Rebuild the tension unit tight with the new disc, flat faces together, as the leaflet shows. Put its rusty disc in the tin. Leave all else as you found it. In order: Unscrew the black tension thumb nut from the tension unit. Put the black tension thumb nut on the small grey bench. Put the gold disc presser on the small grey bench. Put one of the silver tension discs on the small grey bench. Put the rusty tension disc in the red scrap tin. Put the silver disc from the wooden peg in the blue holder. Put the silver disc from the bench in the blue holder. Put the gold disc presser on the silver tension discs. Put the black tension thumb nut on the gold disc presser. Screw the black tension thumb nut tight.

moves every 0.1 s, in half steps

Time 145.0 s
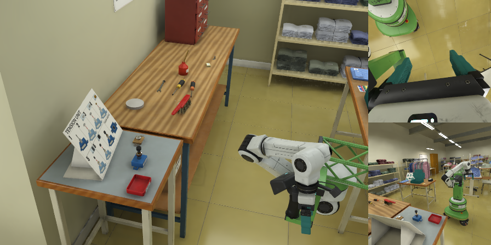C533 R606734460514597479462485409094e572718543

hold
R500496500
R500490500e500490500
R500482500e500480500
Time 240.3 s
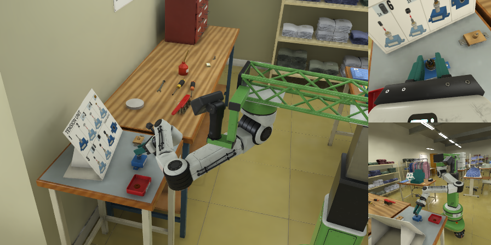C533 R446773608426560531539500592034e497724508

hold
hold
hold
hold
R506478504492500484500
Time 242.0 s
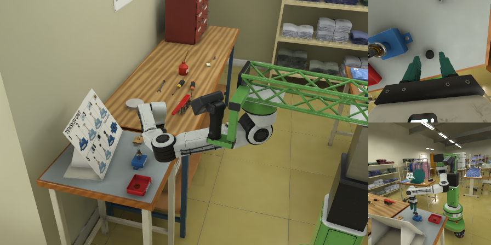C533 R469783625497600501539500592046e483719543

hold
hold
hold
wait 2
R499512498500500500489
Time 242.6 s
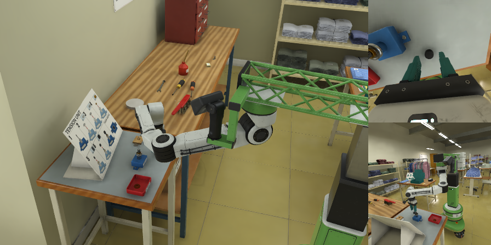C533 R469784625500600500539500592046e483720544

R499524498
R500530500
R502528499
R502522499
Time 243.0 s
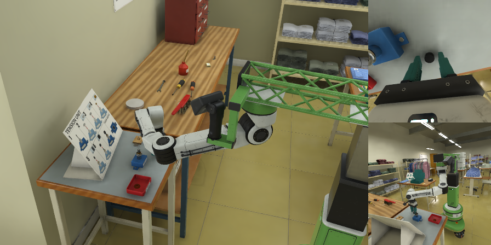C533 R469789625500600500539500592038e484723544

R500512500
R500506500
hold
hold
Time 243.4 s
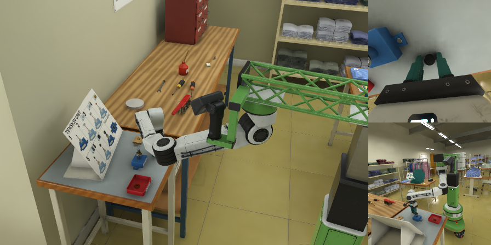C533 R469791625500600500539500592035e484724544

R500498500500500500481
hold
hold
hold
hold
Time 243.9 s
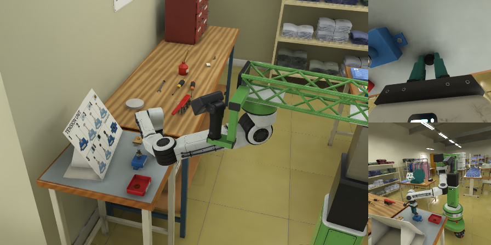C533 R469791625500600500539500592025e484724544

hold
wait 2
R500488500
R500476500500492500500
R500472500500454500500
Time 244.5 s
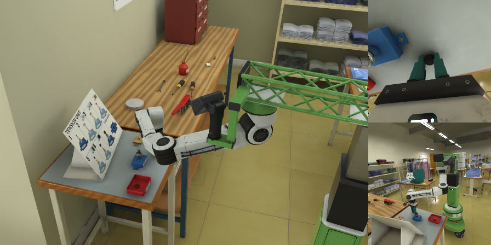C533 R469789625500600500537500593024e484723544

R500476500500414500500e499496498
R499476498500392500500e500496496
R496472495500388500500
R492468493500388500500
